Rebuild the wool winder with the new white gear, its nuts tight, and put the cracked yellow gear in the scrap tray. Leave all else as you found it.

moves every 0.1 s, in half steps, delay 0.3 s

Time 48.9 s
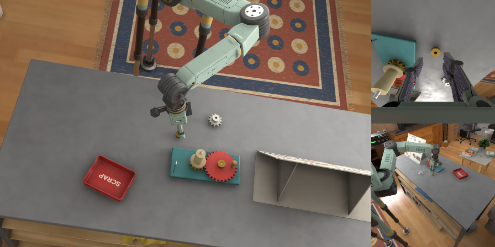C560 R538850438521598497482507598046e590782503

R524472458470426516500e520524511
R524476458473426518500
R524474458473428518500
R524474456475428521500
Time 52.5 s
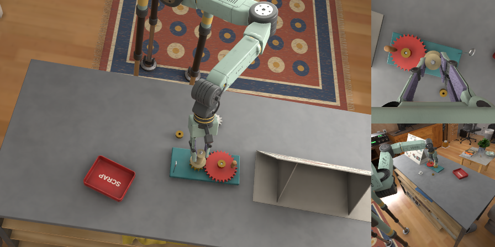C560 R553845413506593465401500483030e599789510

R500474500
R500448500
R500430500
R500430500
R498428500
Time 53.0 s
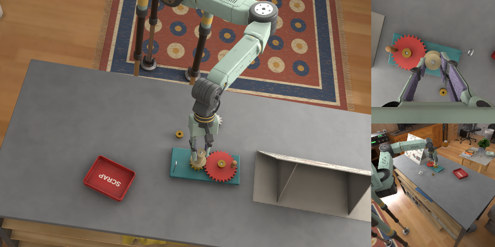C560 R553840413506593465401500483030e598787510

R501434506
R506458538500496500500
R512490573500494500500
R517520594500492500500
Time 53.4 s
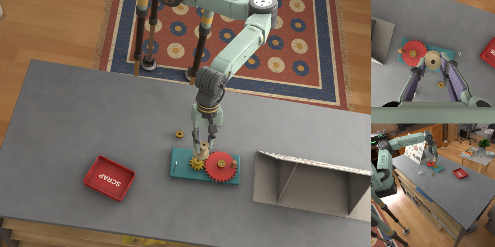C560 R552826414506593465401500483030e596780511

R516538598502492500500e545512574
R513560587502494500500
R511576568502496499500
R508586547502496499500
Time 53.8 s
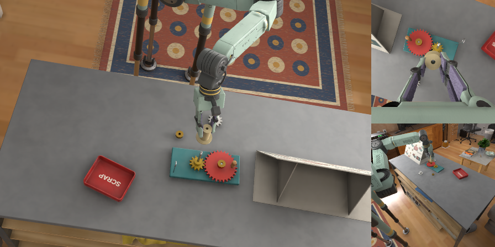C560 R556828431508593465402500478030e604779525

R505586532
R502582517
R500576508
R500554502
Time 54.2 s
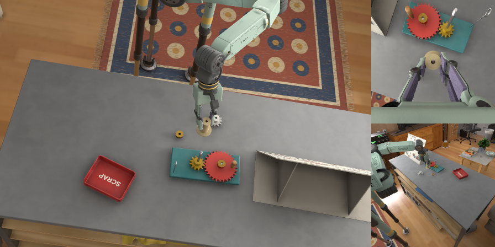C560 R557844442510593466403501476030e609785532

R500532502
R500514502
hold
hold
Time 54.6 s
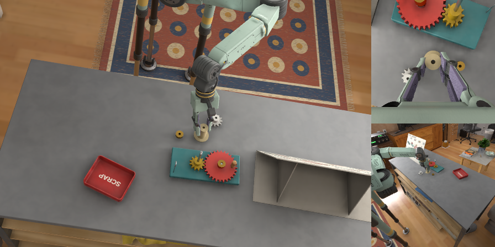C560 R557857443510594466403501476030e610791532

R500500500500500500512
hold
hold
hold
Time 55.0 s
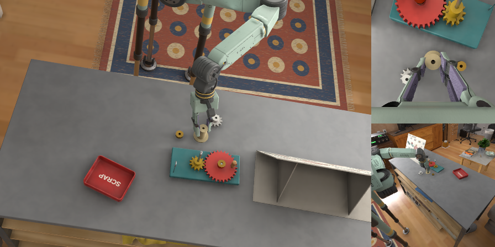C560 R557857443509593466403501476031e610791532

hold
hold
R500472500
R500444498
R500428492500500500503
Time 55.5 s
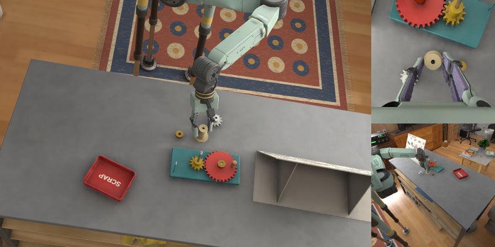C560 R557857443510593466403501476042e610791532

R497432479500502500503
R492442445500504500500
R487452413500506500500
R483462396501508502500
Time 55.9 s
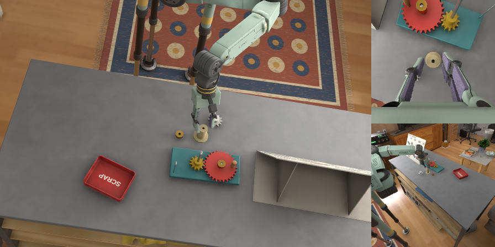C560 R557846442509593466403501476044e609785532

R483466396500508502500
R487472415498506500500
R491480440498504500500
R495488468
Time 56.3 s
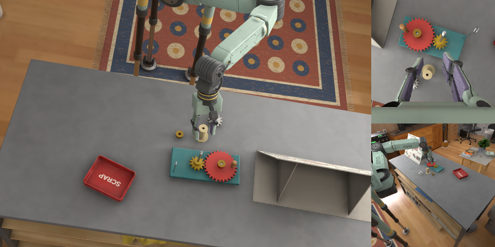C560 R554836424506594466402500481045e601784516

R498498489
hold
hold
R500522500
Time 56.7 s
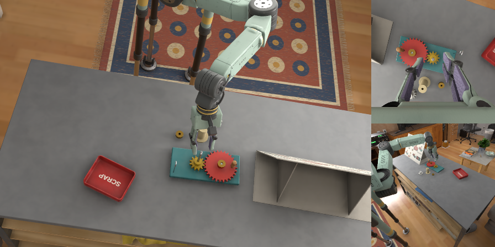C560 R552832413506594466401500483045e597783510

R500546500
R502564500
R502568500
R500570500
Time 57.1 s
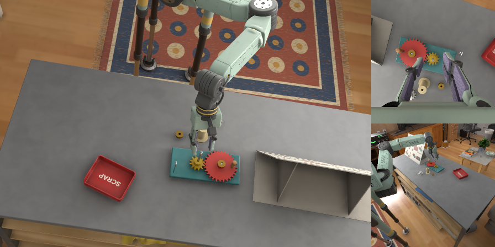C560 R552835413506594465401500483045e597785510

R498566500
R500552500
R500538502
R500518502
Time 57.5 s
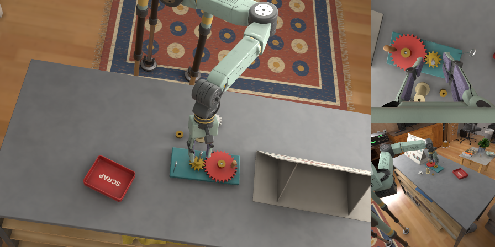C560 R553849413506594465401500483045e599792510

hold
hold
R500500500500500500471
hold
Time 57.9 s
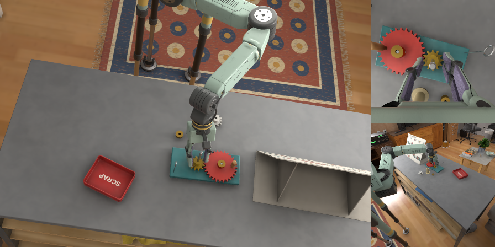C560 R552856413506594465401500483045e599794509

hold
hold
hold
hold
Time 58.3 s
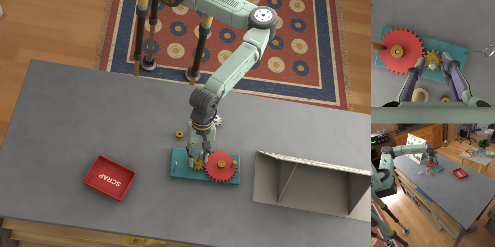C560 R552856413506594465401500483030e599794509

hold
hold
hold
hold
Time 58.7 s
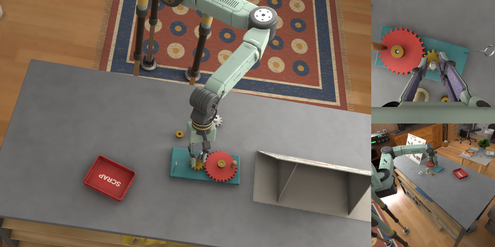C560 R553856413506594465401500483024e599794509

R500474500
R500448500
R500430500
R500430500
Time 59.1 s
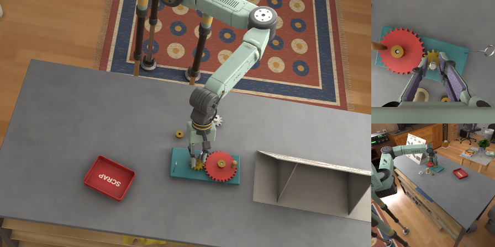C560 R553855413506594465401500483024e599793510

R500428500
R500428500
R500426500
R492438498500502498500
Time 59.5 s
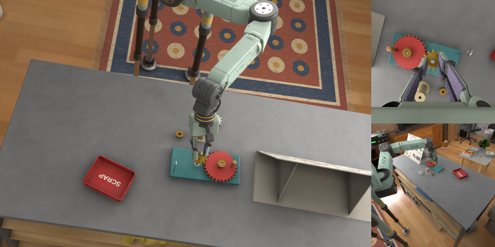C560 R553840413506594465401500483024e598786511

R453466489500508498500
R410500479500516500500
R391522475500520500500
R392528477500520500500
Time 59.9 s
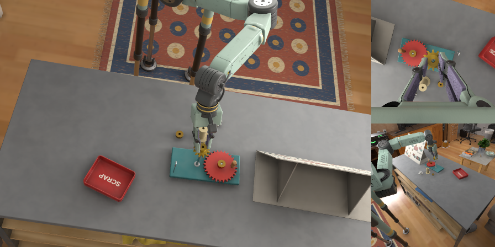C560 R549827413505594465401500486024e595781509

R396528478500518500500
R392530477500518500500
R394530478500520502500
R392530477500520502500
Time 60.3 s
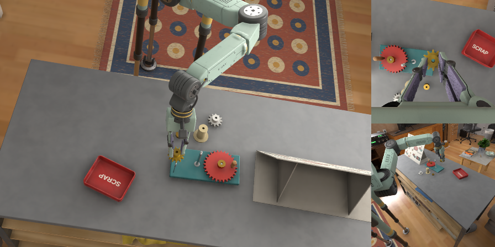C560 R526833408501594466400501500024e584783497

R394528478500520502500
R394528478498520500500
R394530478498518500500
R398532479498518501500
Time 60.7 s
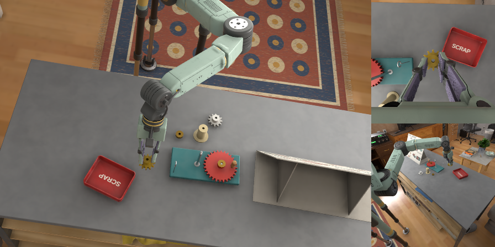C560 R504839403495594466401500514024e571787486

R425540485498514502500
R453546489498508502500
R479532495498504502500
R494512499
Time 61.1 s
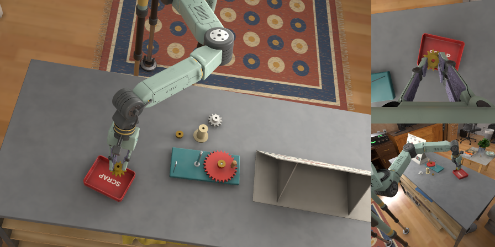C560 R484846399491594467403500526024e558791479

hold
hold
R499518496
R497536493
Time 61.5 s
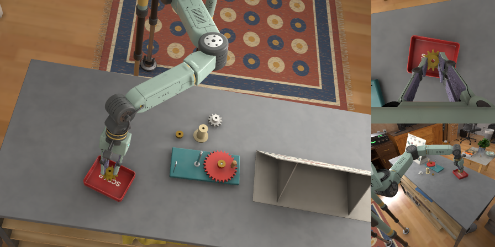C560 R481850398490593466404500528024e556794478

R497542493
R497536495
R498526498
R500518500
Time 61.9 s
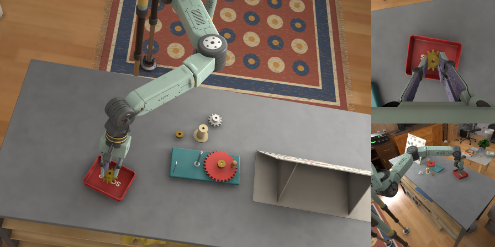C560 R481856397490594466404500528024e555796477

R500510500
hold
hold
R500500500500500500513
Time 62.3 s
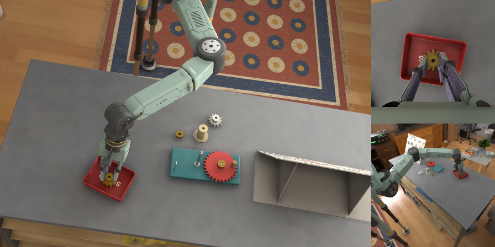C560 R480860397490593466404500528024e555798476

hold
hold
hold
hold
hold
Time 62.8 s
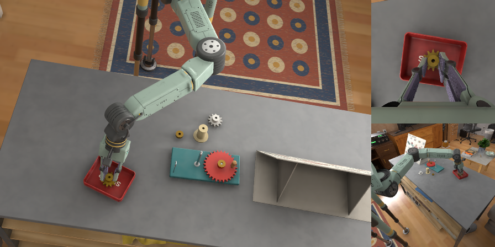C560 R480860397490593466404500528031e555799476

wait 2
R502468502500500500507
R507436506500498500500
R528422521502494500500e527466516
R555438537502488498500
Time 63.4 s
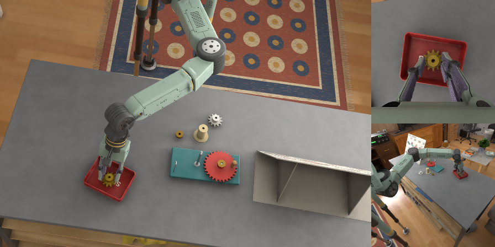C560 R480860397490593466404500528037e555798477

R579466551502484498500
R590488562504480501500
R596504565504480501500
R594506565504480499500
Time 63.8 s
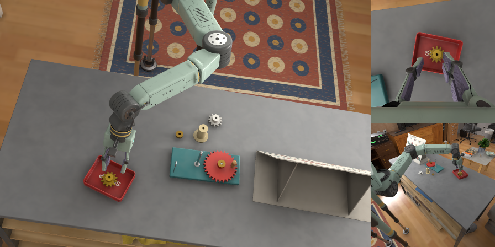C560 R488846402492594466402500522044e565790482

R595506567504478499500
R593506567504478501500
R597506568504478501500
R597506568504478499500
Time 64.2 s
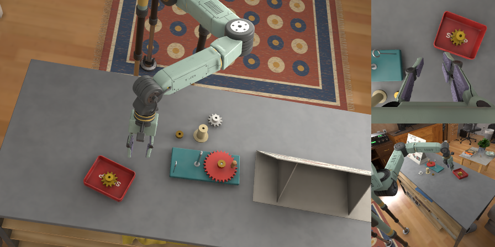C560 R508846416497594466400500508044e583787494

R597504568502480498500
R596506565502480499500
R597506568502478500500
R595506567502478500500
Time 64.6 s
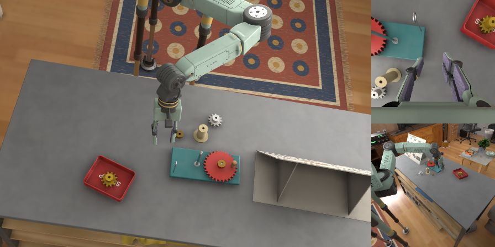C560 R527847430502595468400499492044e597785510

R595504567502478498500
R596506565502480499500
R597506568500478498500
R592508564500480500500
